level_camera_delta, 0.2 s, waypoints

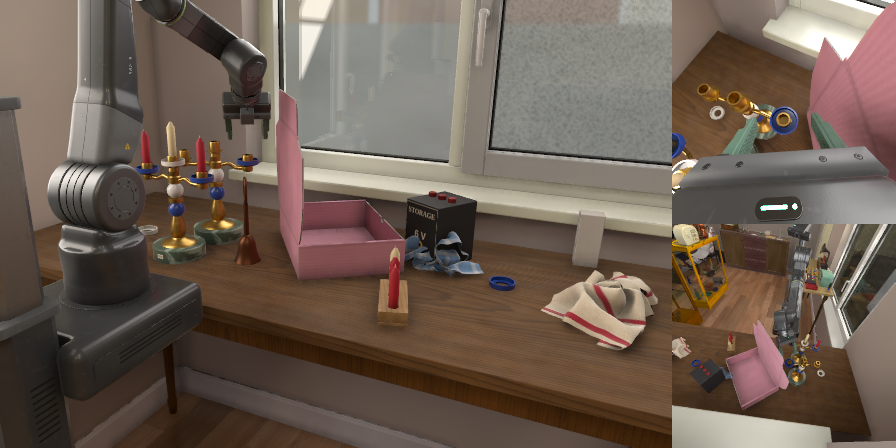R -218 223 1405, -9 79 61, 99 0 15, 77. Base. Camera 1373, 0 31 95, 100 -2 0

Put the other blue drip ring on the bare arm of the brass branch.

R516411456491518499500 B500500500
